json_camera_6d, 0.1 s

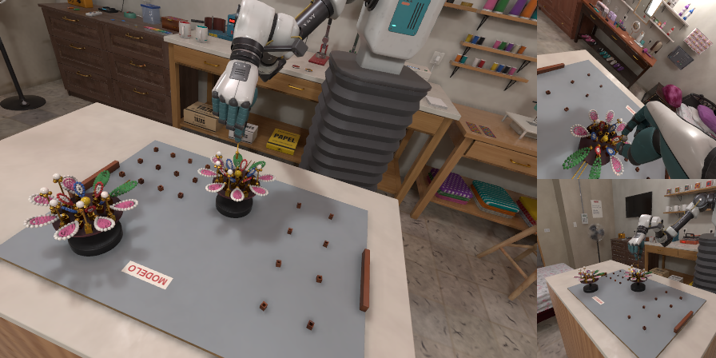R -61 -95 570, -15 80 58, -15 56 -82, 4, tips 15 33 125, 16 59 126, 7 44 71, -10 41 63, -21 40 57. Base. Camera 475, 16 -78 -60
{"arm": {"position": [-0.061, -0.095, 0.570], "rotation": [0.977, 0.212, -0.033, -0.149, 0.557, -0.817], "gripper": 0.004, "thumb": [0.015, 0.033, 0.125], "index": [0.016, 0.059, 0.126], "middle": [0.007, 0.044, 0.071], "ring": [-0.010, 0.041, 0.063], "little": [-0.021, 0.040, 0.057]}, "base": [0.000, 0.000, 0.000]}

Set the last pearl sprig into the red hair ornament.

{"arm": {"position": [-0.040, -0.061, 0.539], "rotation": [0.988, 0.132, 0.081, -0.012, 0.584, -0.811], "gripper": 0.000, "thumb": [0.015, 0.037, 0.123], "index": [0.016, 0.055, 0.124], "middle": [0.007, 0.044, 0.071], "ring": [-0.010, 0.041, 0.063], "little": [-0.021, 0.039, 0.057]}, "base": [0.000, 0.000, 0.000]}
